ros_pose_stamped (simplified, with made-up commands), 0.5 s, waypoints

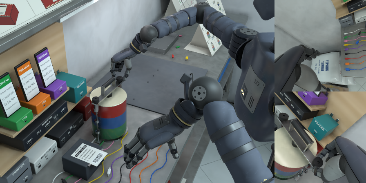R 533 -347 225, 8 12 -99, 99 -11 6, 10, tips 16 29 124, 15 64 125, 6 44 71, -10 40 63, -21 39 57. L 475 270 375, 0 0 -100, -100 0 0, 96, tips 15 12 123, 21 -106 124, 4 -106 125, -13 -107 122, -28 -104 102. Base. Camera 574 861 973, -8 -82 -56, -100 8 2
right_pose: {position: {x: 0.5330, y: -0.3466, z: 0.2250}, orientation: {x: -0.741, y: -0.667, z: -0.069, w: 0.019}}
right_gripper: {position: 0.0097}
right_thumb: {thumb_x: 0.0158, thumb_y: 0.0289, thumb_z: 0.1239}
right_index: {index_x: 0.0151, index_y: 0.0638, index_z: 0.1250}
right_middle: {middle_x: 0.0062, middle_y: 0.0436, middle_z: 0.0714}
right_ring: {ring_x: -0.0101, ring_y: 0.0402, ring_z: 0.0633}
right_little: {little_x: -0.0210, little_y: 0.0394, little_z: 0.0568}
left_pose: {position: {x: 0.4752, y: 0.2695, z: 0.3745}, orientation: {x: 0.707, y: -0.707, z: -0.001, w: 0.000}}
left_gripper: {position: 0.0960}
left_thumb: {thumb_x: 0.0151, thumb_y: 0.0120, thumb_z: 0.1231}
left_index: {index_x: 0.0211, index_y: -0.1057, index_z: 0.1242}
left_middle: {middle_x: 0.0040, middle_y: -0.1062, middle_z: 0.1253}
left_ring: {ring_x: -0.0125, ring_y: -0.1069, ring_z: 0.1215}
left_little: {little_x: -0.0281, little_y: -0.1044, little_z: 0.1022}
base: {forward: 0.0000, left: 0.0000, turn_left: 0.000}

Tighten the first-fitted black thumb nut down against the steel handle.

right_pose: {position: {x: 0.5326, y: -0.3458, z: 0.2258}, orientation: {x: -0.862, y: -0.503, z: -0.062, w: 0.035}}
right_gripper: {position: 0.0000}
right_thumb: {thumb_x: 0.0190, thumb_y: 0.0626, thumb_z: 0.1096}
right_index: {index_x: 0.0215, index_y: 0.0315, index_z: 0.1093}
right_middle: {middle_x: 0.0063, middle_y: 0.0437, middle_z: 0.0660}
right_ring: {ring_x: -0.0100, ring_y: 0.0406, ring_z: 0.0583}
right_little: {little_x: -0.0209, little_y: 0.0399, little_z: 0.0531}
left_pose: {position: {x: 0.4751, y: 0.2701, z: 0.3745}, orientation: {x: 0.707, y: -0.707, z: 0.000, w: 0.001}}
